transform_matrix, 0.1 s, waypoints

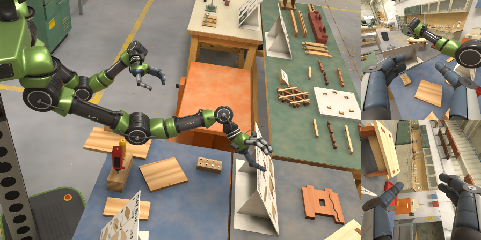R 753 -706 1168, 23 -97 4, -1 4 100, 72, tips 0 -45 146, 12 44 146, -12 43 146. L 560 -159 1197, 28 -95 -15, -96 -27 -10, 59, tips 0 38 145, 12 -37 146, -12 -37 146. Base. Camera -37 -1353 2108, 41 65 -64, 88 -46 9
right matrix: 0.972 -0.013 0.235 0.753 0.235 0.037 -0.971 -0.706 0.004 0.999 0.039 1.168; gripper: 0.072; thumb: 0.000 -0.045 0.146; index: 0.012 0.044 0.146; middle: -0.012 0.043 0.146
left matrix: -0.050 -0.958 0.283 0.560 -0.170 -0.271 -0.947 -0.159 0.984 -0.095 -0.150 1.197; gripper: 0.059; thumb: 0.000 0.038 0.145; index: 0.012 -0.037 0.146; middle: -0.012 -0.037 0.146
base: 0.000 0.000 0.000

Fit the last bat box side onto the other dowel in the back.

right matrix: 0.977 -0.210 0.024 0.699 0.027 0.009 -1.000 -0.753 0.209 0.978 0.015 1.146; gripper: 0.071; middle: -0.012 0.044 0.146
left matrix: -0.037 -0.959 0.283 0.559 -0.176 -0.272 -0.946 -0.160 0.984 -0.085 -0.158 1.197; thumb: 0.000 0.039 0.145
